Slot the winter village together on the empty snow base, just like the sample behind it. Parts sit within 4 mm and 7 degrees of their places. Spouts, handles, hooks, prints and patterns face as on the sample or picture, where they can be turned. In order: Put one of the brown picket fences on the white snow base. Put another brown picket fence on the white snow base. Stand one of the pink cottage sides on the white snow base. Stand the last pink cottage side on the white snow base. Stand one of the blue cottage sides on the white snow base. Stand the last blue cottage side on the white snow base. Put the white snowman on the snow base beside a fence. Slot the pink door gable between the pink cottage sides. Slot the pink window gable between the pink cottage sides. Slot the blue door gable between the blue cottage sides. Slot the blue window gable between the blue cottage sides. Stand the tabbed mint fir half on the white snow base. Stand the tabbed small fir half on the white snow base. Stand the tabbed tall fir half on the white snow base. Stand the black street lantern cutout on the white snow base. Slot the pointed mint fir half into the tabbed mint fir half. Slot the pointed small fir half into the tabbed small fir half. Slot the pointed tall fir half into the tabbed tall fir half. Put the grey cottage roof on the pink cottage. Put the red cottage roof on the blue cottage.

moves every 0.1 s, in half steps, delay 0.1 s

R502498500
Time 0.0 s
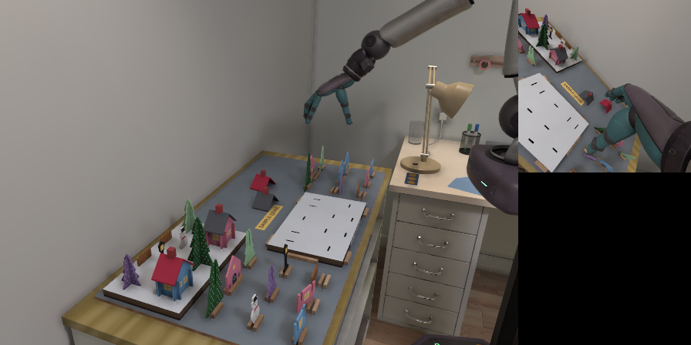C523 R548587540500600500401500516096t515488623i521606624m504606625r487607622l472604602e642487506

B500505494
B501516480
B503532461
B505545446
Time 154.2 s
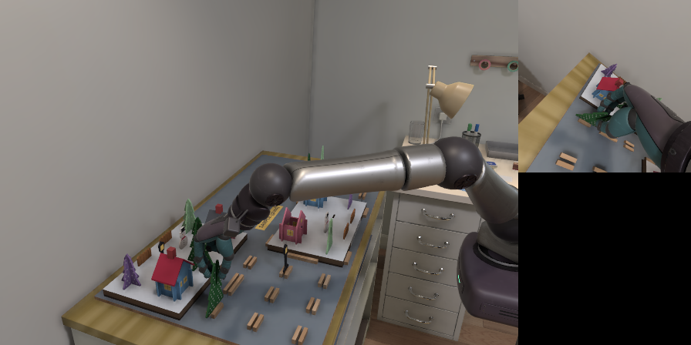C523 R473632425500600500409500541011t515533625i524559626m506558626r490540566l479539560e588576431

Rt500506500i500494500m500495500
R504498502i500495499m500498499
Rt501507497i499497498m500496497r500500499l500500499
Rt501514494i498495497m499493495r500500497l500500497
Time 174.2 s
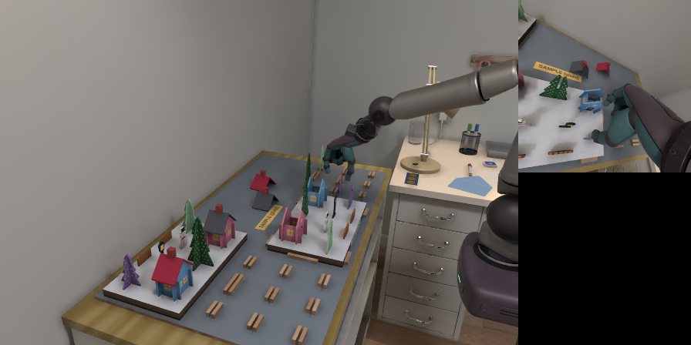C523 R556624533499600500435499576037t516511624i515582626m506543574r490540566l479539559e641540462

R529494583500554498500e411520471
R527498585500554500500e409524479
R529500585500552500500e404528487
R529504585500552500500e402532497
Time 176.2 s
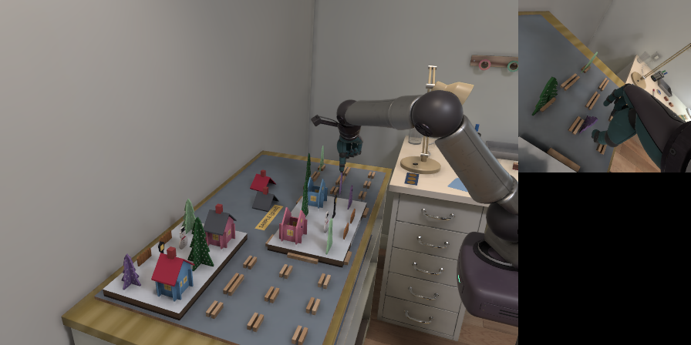C523 R569635572500600500530500596035t516512624i515582626m506543574r490540566l479539559e591562464

R498546496t499504500i499495500
R502540498t499504500i499495500
R504530500t500504499i500495500
R504520500t500505500i500494500
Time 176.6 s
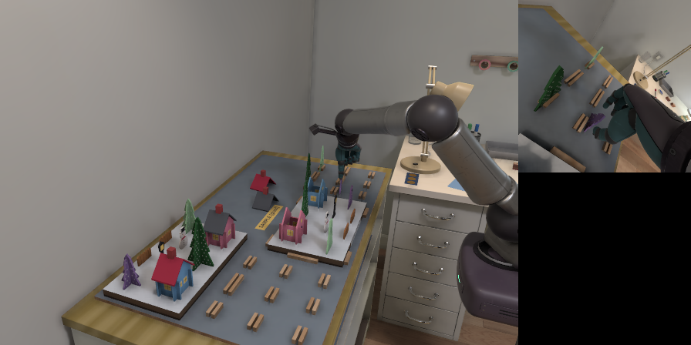C523 R568641572501600501529499596026t515518625i515575626m506543574r490540566l479539559e589564463

Rt500504500i500494500
Rt500504500i500495500
Rt500505500i500494500
Rt500505500i501494500
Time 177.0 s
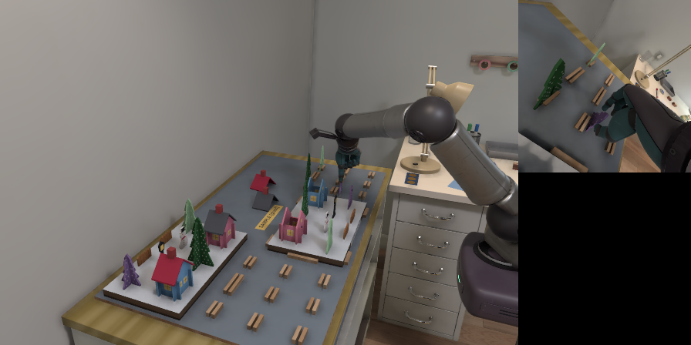C523 R568644572501600501529499596018t515523625i515569626m506543574r490540566l479539559e588565463

Rt500505500i501494500
Rt500505500i501494500
Rt500502499i500497499
Rt500506498i500494498m500500499r500500499l500500499
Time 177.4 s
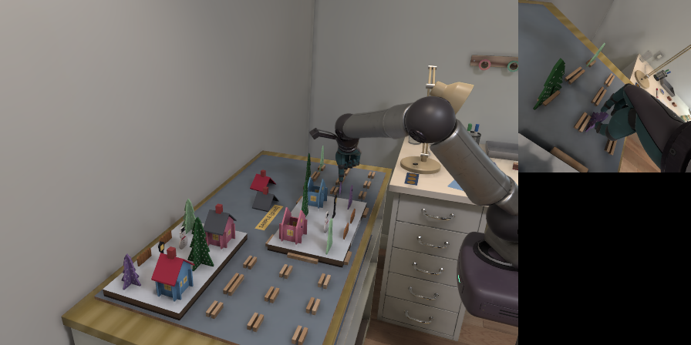C523 R568644572501600501529499596011t515528625i516563626m506543574r490540566l479539559e588565463

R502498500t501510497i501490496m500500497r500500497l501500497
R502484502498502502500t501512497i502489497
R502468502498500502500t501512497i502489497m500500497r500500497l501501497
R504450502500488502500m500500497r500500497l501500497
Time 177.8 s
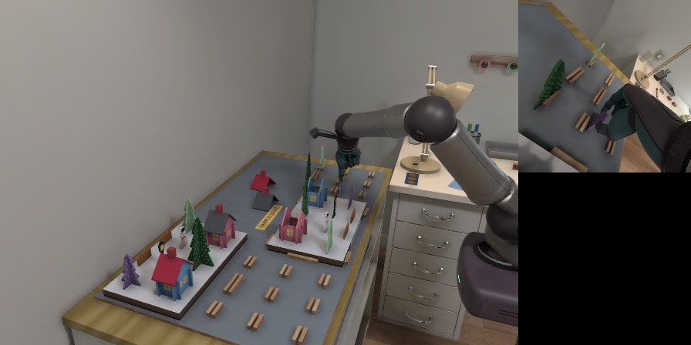C523 R568643572501600500529500596010t515528624i516562625m507544571r490540563l479539557e588565463

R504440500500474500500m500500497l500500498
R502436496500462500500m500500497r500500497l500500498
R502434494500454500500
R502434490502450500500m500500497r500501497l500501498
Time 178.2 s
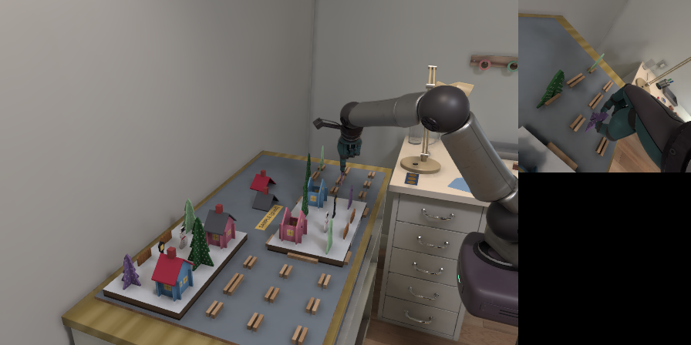C523 R568634571500600500516500599009t515528624i516562625m507544568r490540560l479539554e594559464

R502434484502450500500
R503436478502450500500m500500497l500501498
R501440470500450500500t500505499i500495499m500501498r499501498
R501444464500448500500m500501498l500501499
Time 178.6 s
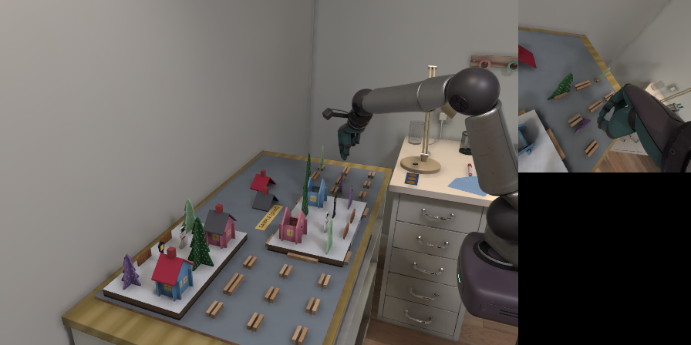C523 R568625569500600501489499599000t516539622i517552623m507544565r490541558l479540552e608550464

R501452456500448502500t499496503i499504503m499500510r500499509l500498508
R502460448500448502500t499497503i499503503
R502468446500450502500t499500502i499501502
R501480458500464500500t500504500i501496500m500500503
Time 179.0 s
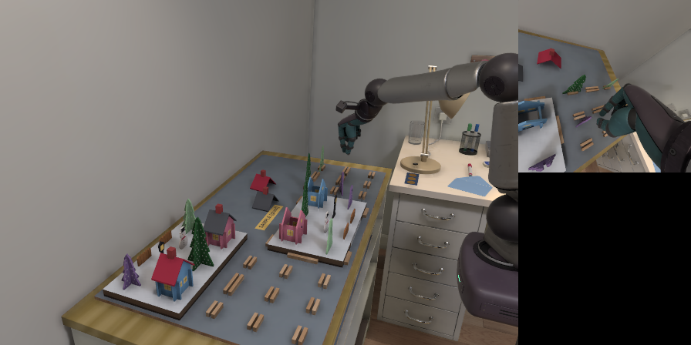C523 R568617562500600501463499593000t515536624i516555626m506544573r490540565l478538559e624543465

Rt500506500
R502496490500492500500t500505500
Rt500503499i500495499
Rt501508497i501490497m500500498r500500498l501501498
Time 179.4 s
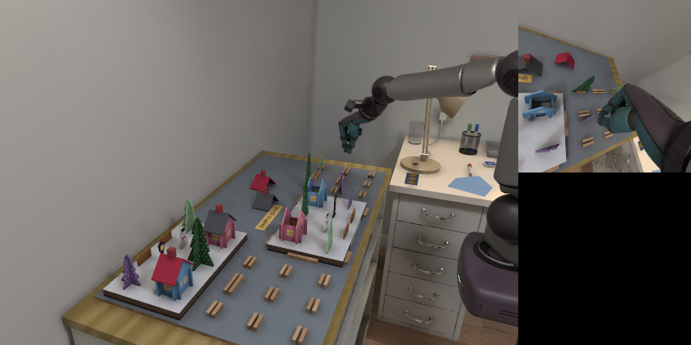C523 R568616558500600501452499587000t515540625i517553626m506543574r490540566l478539560e633541465

Rt501505498i501493498m500500497r500500497l501501497
Rm500500497
R502500506500504500500t500504499i500497499
R499500520500516500500t500492501i499510502m500499500l500500501
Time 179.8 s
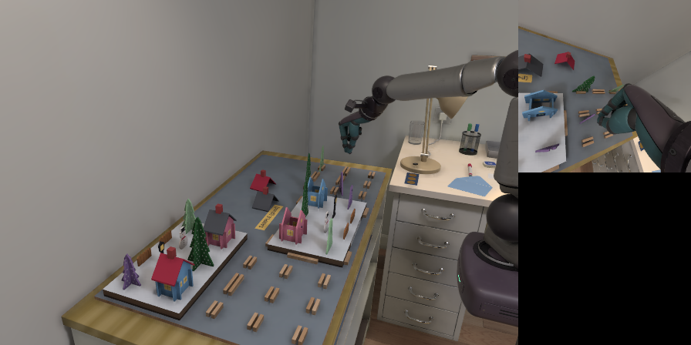C523 R568615558500600501451499587000t515540625i517550625m506544571r490540563l479539557e634541465

R497498540500528500500t500477500i499523502m500500502r500500502l500500502
R492498566500538500500t500471500i498531501m500500503
R489498592500542500500t500478499i499525499r500500502l500500502
R488500618500544500500i499514498
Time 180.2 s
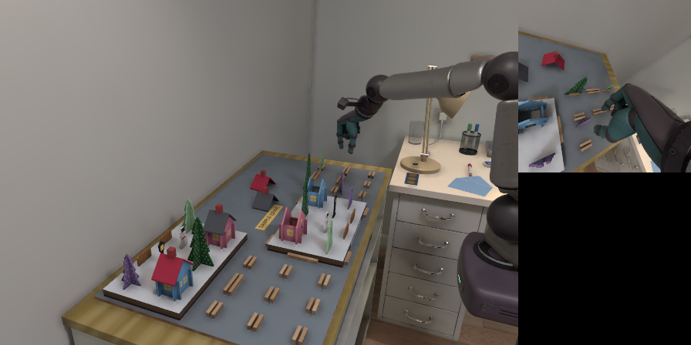C523 R567615565500600501464499593028t515516625i515575627m506543574r490540565l479539559e626543465

R486500636500542500500
R483502646500542500500t500499500i500501499
R483502650500542500500
R483506652500542500500
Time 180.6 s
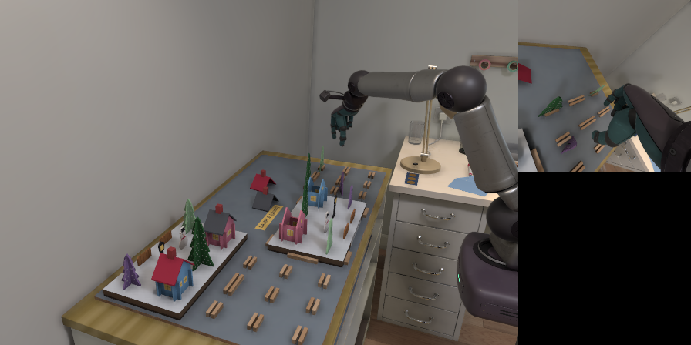C523 R564615585500600501487499599038t515510624i515583626m506543574r490540566l479539560e607551474

R485514650500542502500
R485526648500542502500
R486542636500542502500
R488556614500542500500
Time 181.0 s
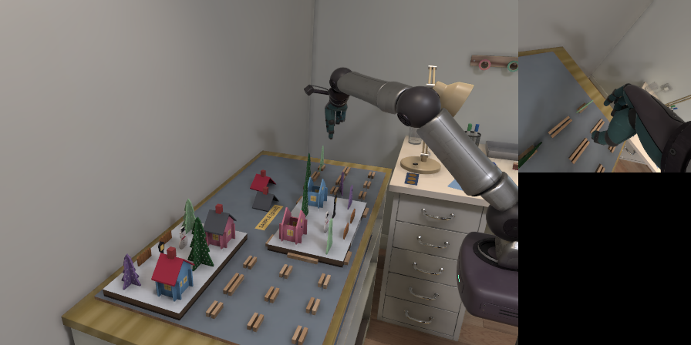C523 R562617608500600500510500600038t515510625i515583625m506543574r490540566l479539560e593566494

R491566584500542500500
R496564552502544500500
R499552528502538502500
R500534510502526502500
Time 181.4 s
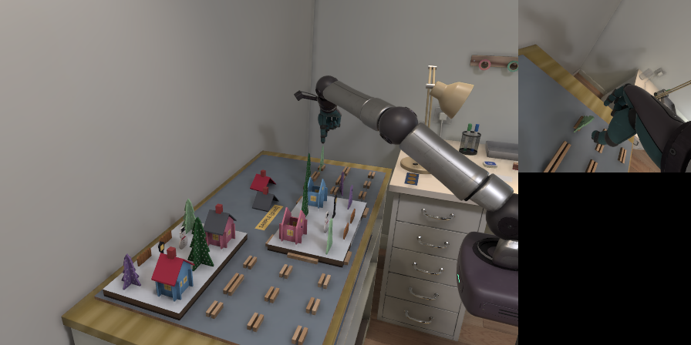C523 R560627622501600500532500595038t515510625i515583625m506543574r490540566l479539560e589583512

hold
hold
hold
hold
hold
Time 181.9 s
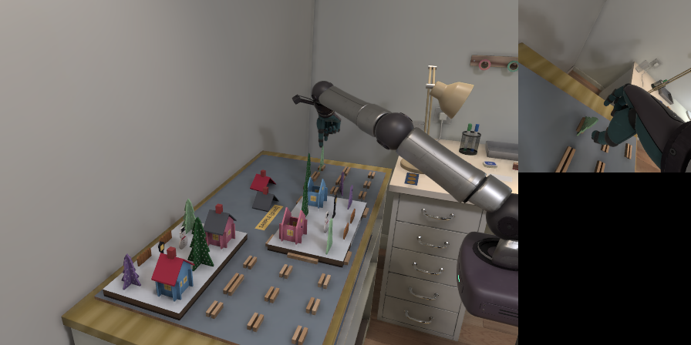C523 R560630623500600500540500592038t515510625i515583625m506543574r490540566l479539560e588588515

hold
hold
R502496498
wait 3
R500516494500502500500t500504500i500496500
R498534492t500505500i500495500
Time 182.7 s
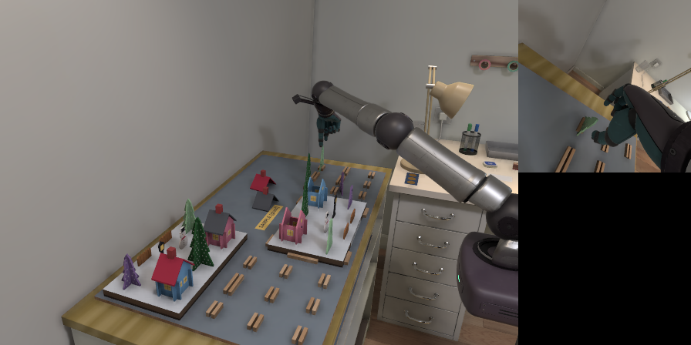C523 R560630622500600500540500592038t515510625i515583625m506543574r490540566l479539560e588588515

R496548492i500495500
R498552494t500504500i500495500
R500544496t500504500i500495500
R502536496t500504500i500495500
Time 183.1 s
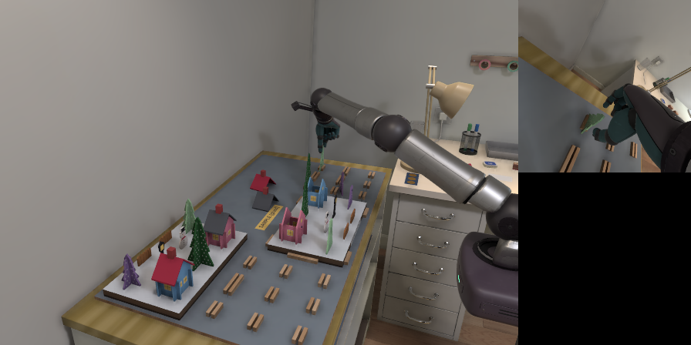C523 R559637622500600500541500591029t515516625i515576625m506543574r490540566l479539560e586589514

Rt500504500i500495500
Rt500504500i500495500
Rt500505500i500495500
Rt500505500i500495500
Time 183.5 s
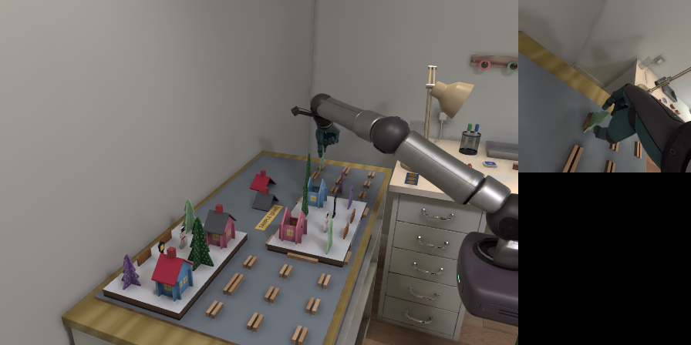C523 R559641621500600500541500591022t515520625i515571626m506543574r490540566l479539560e585590513

Rt500505500i500495500
Rt500505500i500494500
Rt500505500i500494500
Rt500505500i500494500
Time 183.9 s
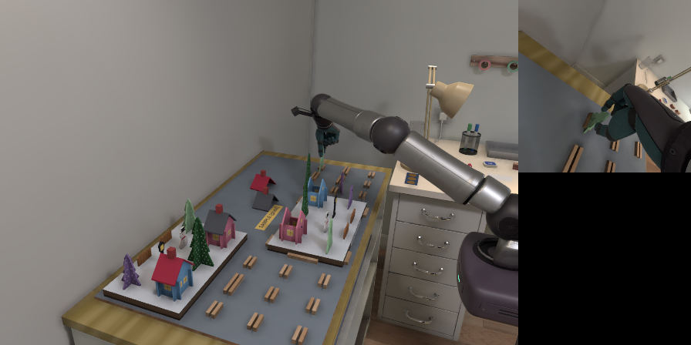C523 R560641621500600500541500591013t515526625i515565626m506543574r490540566l479539560e585590513

Rt500503499i500496499
R502496500t501508498i501492497m500500498r500500499l500500498
R502484500t501512497i502489496m500500497r500500497
R502466498500498500500t501513497m500500497l501500497
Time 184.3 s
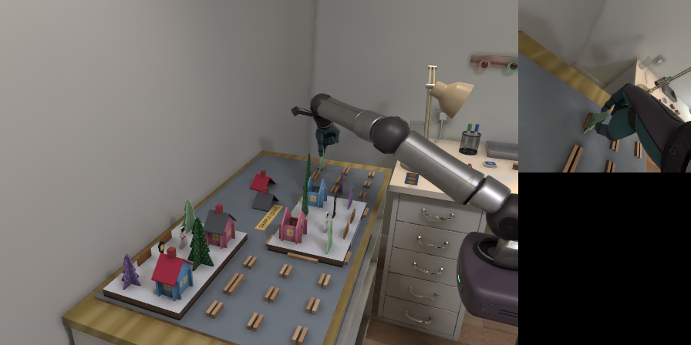C523 R560641621500600500541500591012t515527625i515563625m506543573r490540565l479539559e585590513

R502438494500490500500t501513497i502489497m500500497r500500497
R500414486500478500500m500500497r500500497l501501498e514462486
R497396466500468500500m500500497l500500498
R494386442500464500500m500500497r500500497l500500498
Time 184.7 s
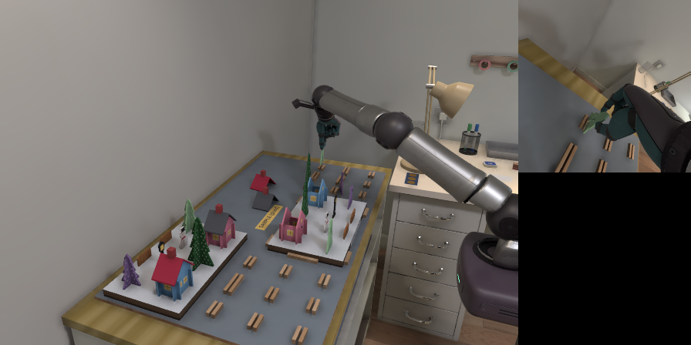C523 R560632621500600500535500594011t515528625i516563625m506544569r490540561l479540556e587586512

R491390414500460500500
R487402390500460500500m500500497r500501497l500501498
R486420372500460500500
R484436361500460500500m500500497l500501498
